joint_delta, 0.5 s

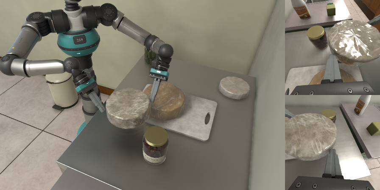R joints 76 34 -82 107 -134 61 47, 520 14 1117, 61 36 -70, 54 -84 3, 0. L joints 42 48 -22 89 -103 74 -29, 542 239 1122, 51 -48 -71, -70 -71 -2, 0. Torso joints 385. Camera 1214 -55 1798, -70 26 -66, 34 94 0

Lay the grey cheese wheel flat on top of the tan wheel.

R490321494466422564595500 L394615604477638498383500 T502
